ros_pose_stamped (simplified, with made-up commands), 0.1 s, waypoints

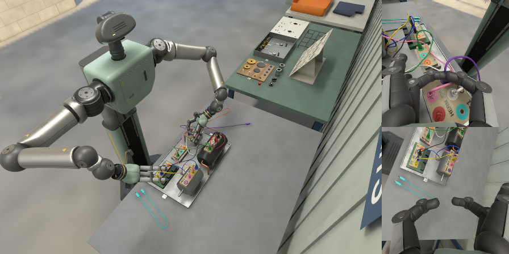R 431 -321 325, 24 52 -82, 81 36 47, 22, tips 0 -20 129, 23 103 129, 0 19 131, -23 102 129. L 326 136 103, -42 -73 -54, -86 50 -1, 0, tips 0 8 128, 23 -81 144, 0 -4 130, -23 -79 145. Base. Camera 905 -640 1247, -38 54 -75, 84 55 -4
right_pose: {position: {x: 0.4314, y: -0.3214, z: 0.3246}, orientation: {x: -0.479, y: -0.824, z: -0.300, w: 0.029}}
right_gripper: {position: 0.0216}
right_thumb: {thumb_x: 0.0000, thumb_y: -0.0202, thumb_z: 0.1291}
right_index: {index_x: 0.0230, index_y: 0.1028, index_z: 0.1290}
right_middle: {middle_x: 0.0000, middle_y: 0.0191, middle_z: 0.1309}
right_ring: {ring_x: -0.0230, ring_y: 0.1023, ring_z: 0.1295}
left_pose: {position: {x: 0.3260, y: 0.1356, z: 0.1033}, orientation: {x: 0.435, y: -0.761, z: 0.243, w: 0.415}}
left_gripper: {position: 0.0000}
left_thumb: {thumb_x: 0.0000, thumb_y: 0.0083, thumb_z: 0.1280}
left_index: {index_x: 0.0230, index_y: -0.0807, index_z: 0.1442}
left_middle: {middle_x: 0.0000, middle_y: -0.0037, middle_z: 0.1300}
left_ring: {ring_x: -0.0230, ring_y: -0.0793, ring_z: 0.1446}
base: {forward: 0.0000, left: 0.0000, turn_left: 0.000}

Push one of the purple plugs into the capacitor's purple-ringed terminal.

right_pose: {position: {x: 0.4321, y: -0.3218, z: 0.3240}, orientation: {x: -0.478, y: -0.824, z: -0.303, w: 0.034}}
right_gripper: {position: 0.0217}
right_thumb: {thumb_x: 0.0000, thumb_y: -0.0203, thumb_z: 0.1290}
right_index: {index_x: 0.0230, index_y: 0.1028, index_z: 0.1292}
right_middle: {middle_x: 0.0000, middle_y: 0.0192, middle_z: 0.1309}
right_ring: {ring_x: -0.0230, ring_y: 0.1025, ring_z: 0.1295}
left_pose: {position: {x: 0.3263, y: 0.1357, z: 0.1029}, orientation: {x: 0.431, y: -0.764, z: 0.241, w: 0.416}}
left_gripper: {position: 0.0018}
left_thumb: {thumb_x: 0.0000, thumb_y: 0.0163, thumb_z: 0.1290}
left_index: {index_x: 0.0230, index_y: -0.0977, index_z: 0.1332}
left_middle: {middle_x: 0.0000, middle_y: -0.0137, middle_z: 0.1300}
left_ring: {ring_x: -0.0230, ring_y: -0.0963, ring_z: 0.1346}
base: {forward: -0.0002, left: 0.0007, turn_left: 0.000}
